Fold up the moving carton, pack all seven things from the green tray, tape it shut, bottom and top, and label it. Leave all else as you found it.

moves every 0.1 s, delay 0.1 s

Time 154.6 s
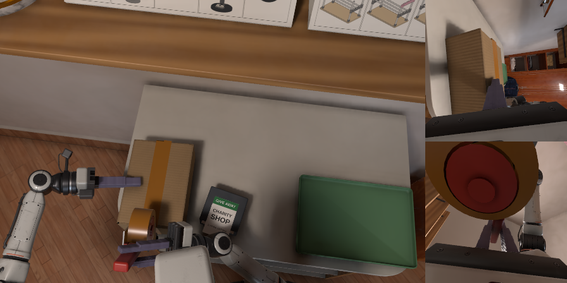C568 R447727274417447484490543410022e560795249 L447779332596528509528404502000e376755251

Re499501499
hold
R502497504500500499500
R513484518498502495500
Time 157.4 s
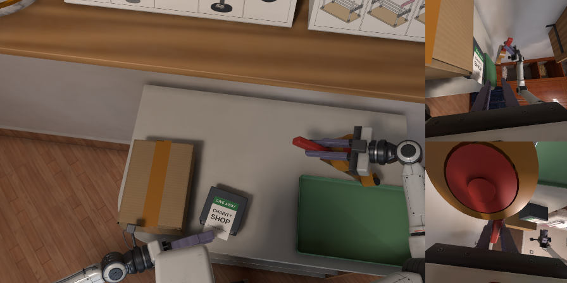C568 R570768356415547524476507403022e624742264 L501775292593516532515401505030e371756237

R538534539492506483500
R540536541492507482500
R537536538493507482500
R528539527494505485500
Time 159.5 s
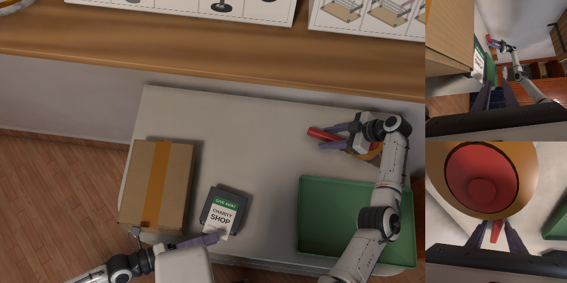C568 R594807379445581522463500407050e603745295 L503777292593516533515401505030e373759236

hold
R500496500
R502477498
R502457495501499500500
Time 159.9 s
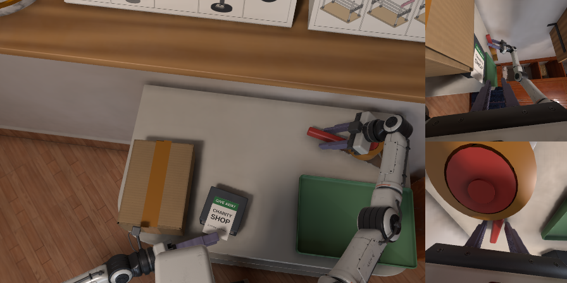C568 R595807379445581522463500407050e604745295 L503777292593516533515401505030e373759236

R491454491504495499500
R475461487508490499500e522498475
R462465483511486498460
R452466479513483498460
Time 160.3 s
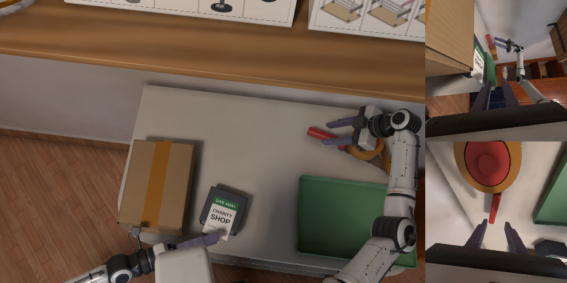C568 R590789375445581523470507405050e612743287 L503777292593516532515401505030e373759236

R445466477514482498460
R443466478514482498500
R443467478514482498462
R443467478514482498500
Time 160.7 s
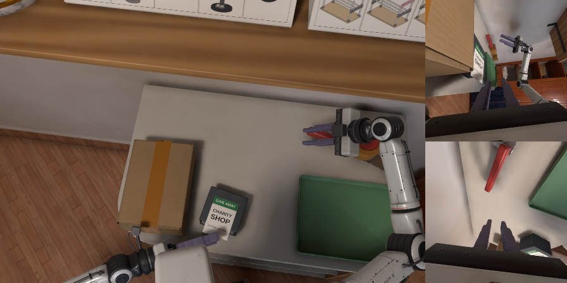C568 R568774366443579525496527404016e618742278 L503777292593516532515401505030e373759237

R442470477515481498500
R441475477515480498500
R440484477515480498500
R440491476516481498500
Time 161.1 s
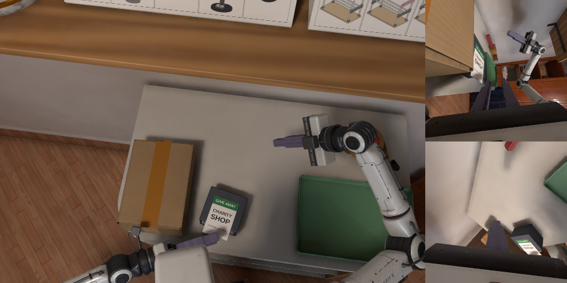C568 R543761356440576526523547415000e617742280 L503777292593516532515401505030e373759237

R440497476516481498500
R440500476515480498500
R440503476515480497500
R441503476515481497500
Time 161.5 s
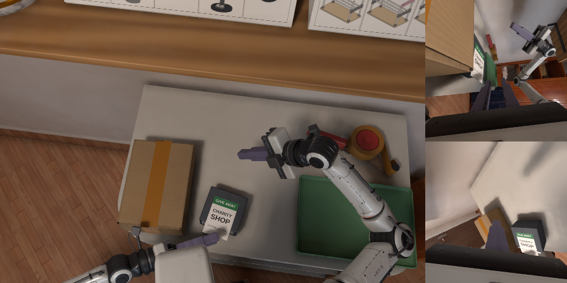C568 R516759346436573525547563439000e609748287 L503777292593516533515401505030e373759236

R443503476515482498500
R445503477515482498500
R457502482511486498500
R477501490506493499500
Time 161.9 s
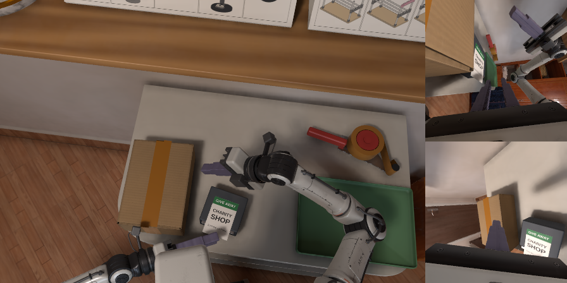C568 R491761335432570523564571470000e596754296 L503777292593516533515401505030e373759236

R493501496
R499500499
hold
hold
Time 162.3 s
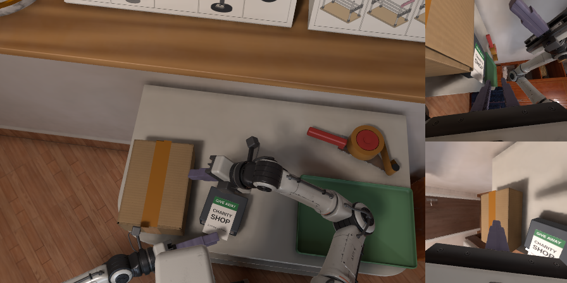C568 R485761333432570523566572478000e591755298 L503777292593516533515401505030e373759236

R500500501500499500500
hold
R500499500500500500500
B500500505
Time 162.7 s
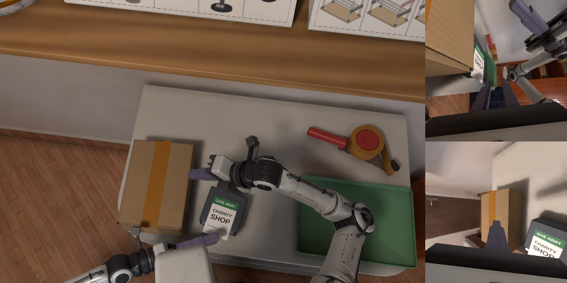C568 R485761333432570522566572479000e591755298 L503777292593516533515401505030e373759237

B500500519
B500500537
R499500500 L499500499 B500500550
B500500553
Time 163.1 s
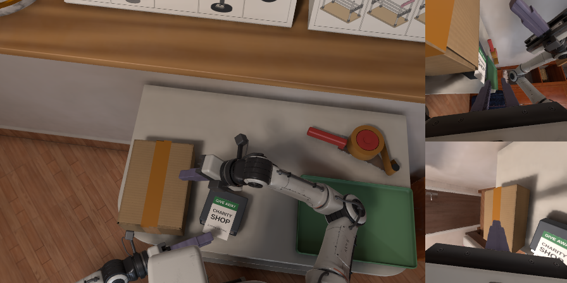C568 R476761331430569517567572484000e587755304 L497777292590516540515401506030e372759229

R499500500 L499500500 B500500547
B500500532
R501500500 B500500513
L502500500
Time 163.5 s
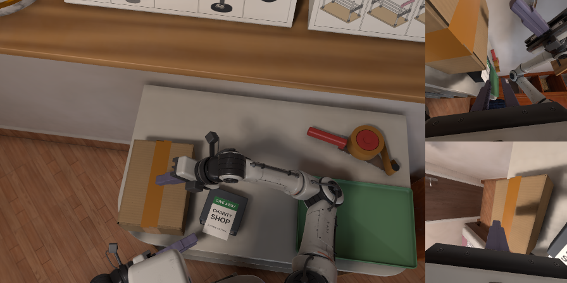C568 R462761328429570508569572492000e574755315 L488777291585516550514401508030e371759212

hold
hold
R500500500
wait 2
L500501500
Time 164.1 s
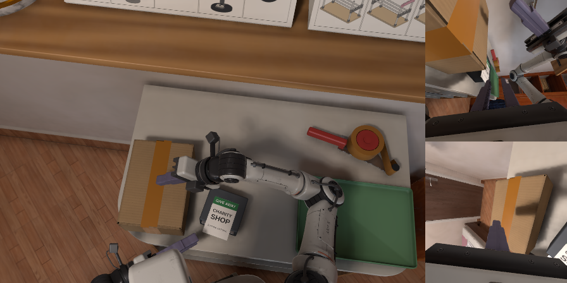C568 R463761328429570509569572492000e574755315 L488777291585516550514401508030e372759212

L502509500
L504518501e494487524
L503523503e492478534
L502524503e496485528
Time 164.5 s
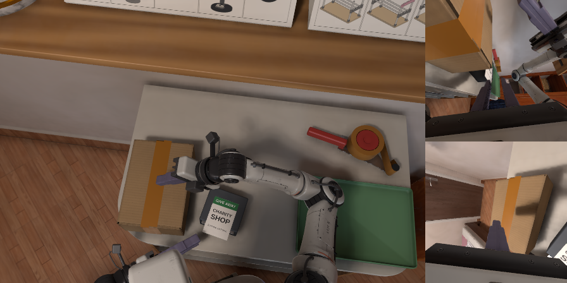C568 R463761328429570509569572492000e574755315 L490782291585516550513401508030e371757216

L510520506e508510514
L521513511e522538496
L523508513e530547484
L515505510e525535485
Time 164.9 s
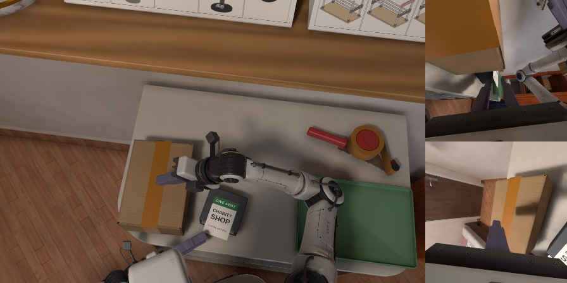C568 R463761328429570509569572492000e574755315 L496789295586515550513401508030e375761223

L507503507500499500470e515520490
L503500502500500500500e507509494
L500498500e503504496
hold
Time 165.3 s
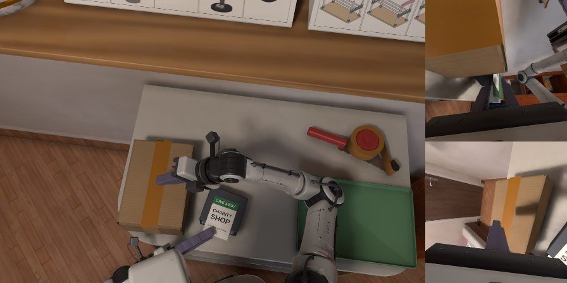C568 R463761328429570508569572492000e574755315 L499790297585516550514401508030e382771219

L500498500
L500494499501500499500
L499488497502500498500
L498482494502500497500
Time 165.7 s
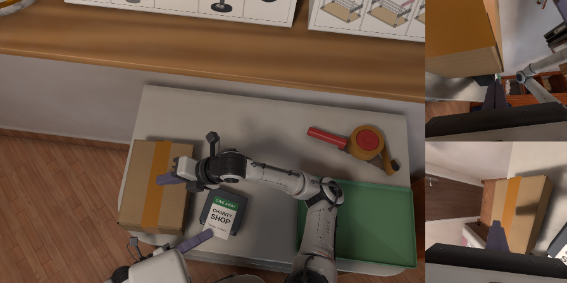C568 R463761328429570508569572492000e574755315 L499788297585514550512401507000e382772218

L497477493502500496500
L497473491502500496500
L491474494502499497500
L480480501500498498500
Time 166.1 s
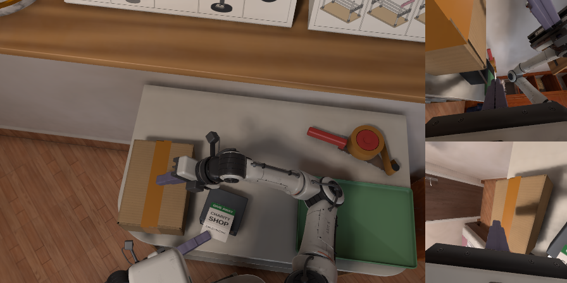C568 R463761328429570508569572492000e574755315 L497778294586508551507400504000e380770215

L471485508498497499500e478472499
L465487511497496500500e484479487
L458486512497495499500e490487474
L452487514497494499500e494490469
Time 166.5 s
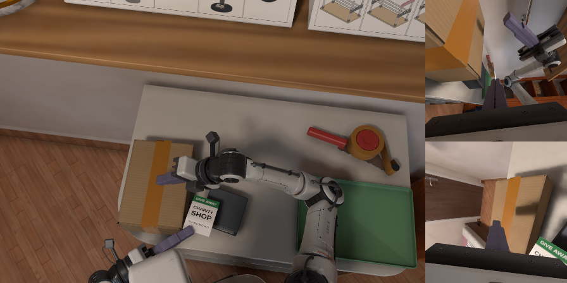C568 R463761328429569508569572492000e574755315 L484771297583510555506401508000e372760211

L450491514496494499500e497492470
L450495515496494499500
L451499515497494499500
R494503501 L451502515497494499500
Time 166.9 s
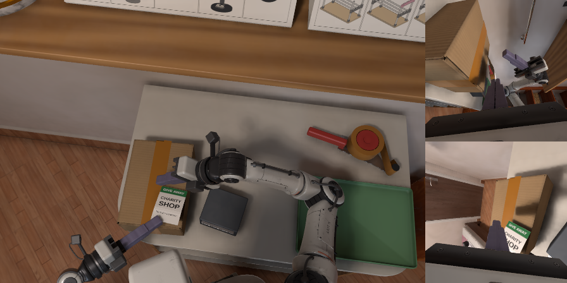C568 R463761328429569508569572492000e574755315 L462768303578512561504401514000e370756199

R478510502 L451504514496493500500
R465516502 L459508512497494500500
R462517502 L477516507
R469514503 L493519503
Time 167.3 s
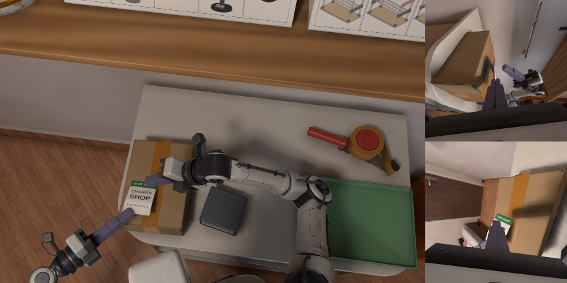C568 R452766329429570508569572492000e566757316 L443771309573515567503402519000e369753193

R482508502 L499513501
R493503501 L500505500
R498501500
hold
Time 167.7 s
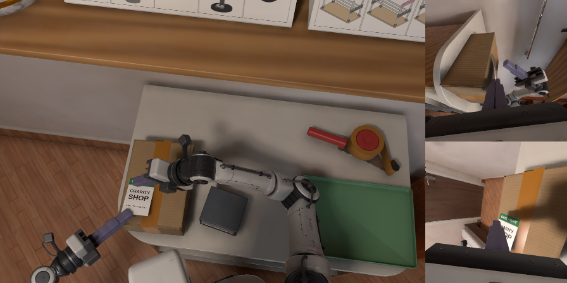C568 R445769329429570508569572492000e558759317 L442775309573514567502402519000e372757192

hold
hold
R505515503
R509528506
R507526504
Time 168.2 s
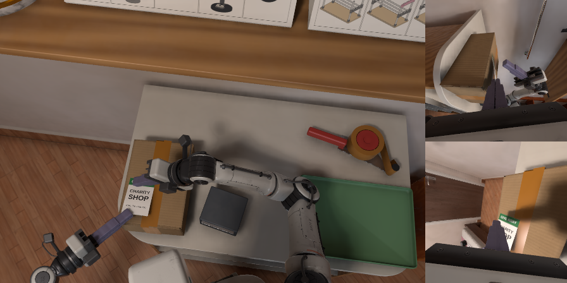C568 R446771330429570509569572492000e560760316 L442775309573515567502402519000e372757192

R502516501
R500510500
R500508500 L500500500500500500514
L500498500
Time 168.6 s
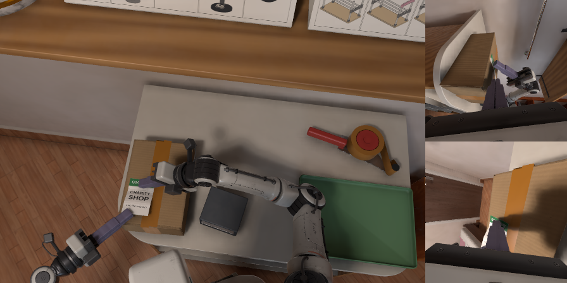C568 R448779331428569509568572492000e563763313 L442775309573515567503402519000e372757192

L500496500
hold
L499499499
L494499495
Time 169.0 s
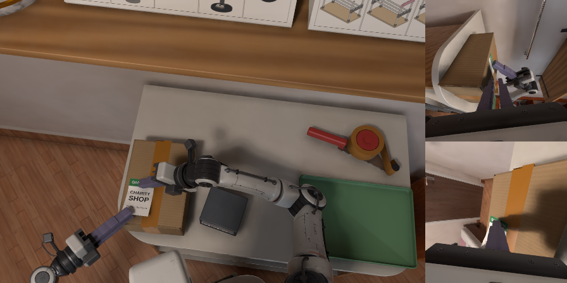C568 R448779331428568509568573492000e564763313 L442774309573515567503402519014e371756192

L487499489
L479500481
R500506500 L474498476500500499540e502487471
R500500499 L473485475500500499540e504486470
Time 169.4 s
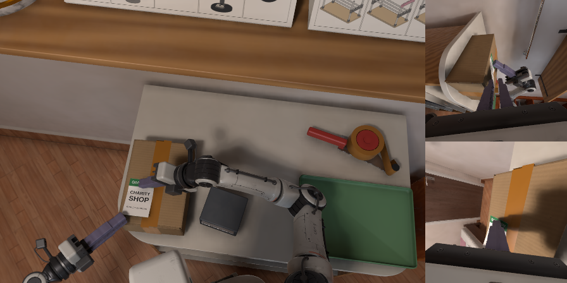C568 R448779331428568509568573492000e564763313 L437774304573515567503402519014e371753186

R499493496 L474471476500500500540e507487470
R498490484 L475464476500500500540e511491471
R497492474 L476465477500500500540e511494475
R497503478 L485479485500500500540
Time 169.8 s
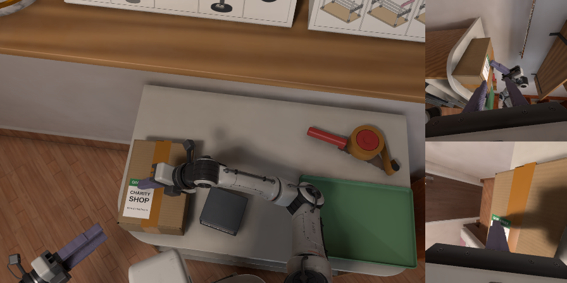C568 R447776328429569508569572492000e562763314 L425763293572515567502402519060e374747173

R498512488 L495493495500500500540
R499512495 L499498500500500499528
R500506499
R500499498
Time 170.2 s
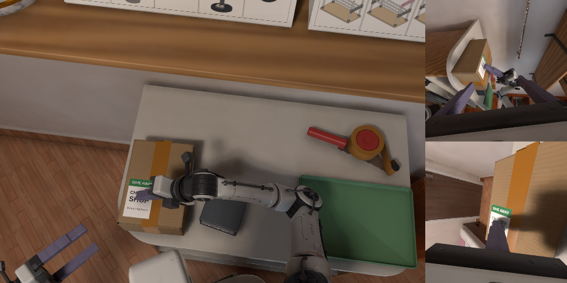C568 R446779322428569509569572492000e562765312 L421758289572515567503402519128e375746169

R500493495
R498490483
R497492475 L500500500
R497503479
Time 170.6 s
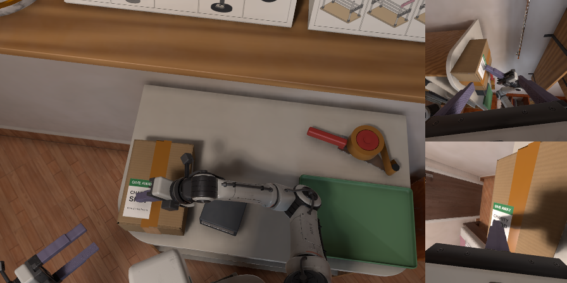C568 R446776318429569509569572492000e560765312 L421758289572515567502402519128e376746169

R499513488
R499512495
R500508499
hold
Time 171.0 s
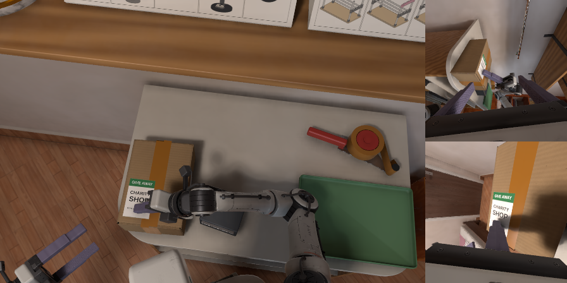C568 R445779312428569509569572492000e560767310 L421758289572515567502402519128e376746169

R500505500
R500497500e498495504
R500487499499500499540e495490508
R504471499500500500540
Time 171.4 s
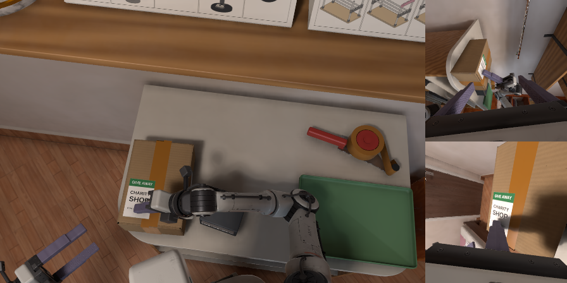C568 R445778312428569509569572492000e560767311 L421758289572515567502402519128e376746169

R509461499500500500540
R511458499500500500540
R511458499500500500540
R511460499500499500540
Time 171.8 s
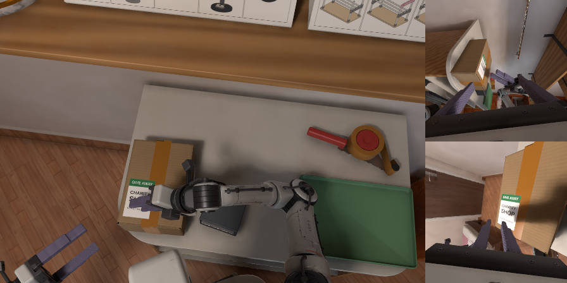C568 R449763312428569509569572491040e557760316 L421758289572515567502402519128e376746169

R510464499500499500540
R506477499500500500540
R502490500500500500529
hold
